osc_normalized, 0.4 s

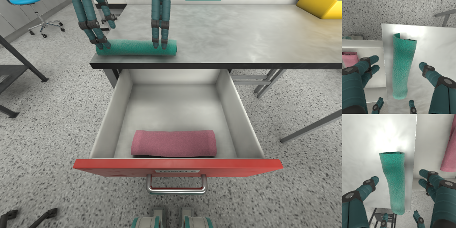R 571 29 873, 9 10 -99, -100 0 -10, 87, tips 0 -53 146, 12 51 147, -12 52 147. L 573 187 871, 10 -11 -99, 100 0 10, 87, tips 0 53 146, 12 -51 147, -12 -52 147. Base. Head 0 56. Camera 179 0 1027, 56 0 -83, 0 -100 0

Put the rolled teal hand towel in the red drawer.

[0.095, 0.007, -0.131, 0.000, 0.000, 0.000, -0.39, 0.000, 0.000, 0.000, 0.000, 0.000, 0.000, 0.000, 0.000, 0.000, 0.097, 0.000, -0.132, 0.000, 0.000, 0.000, -0.39, 0.000, 0.000, 0.000, 0.000, 0.000, 0.000, 0.000, 0.000, 0.000, 0.000, 0.000, 0.000, 0.000, 0.000]
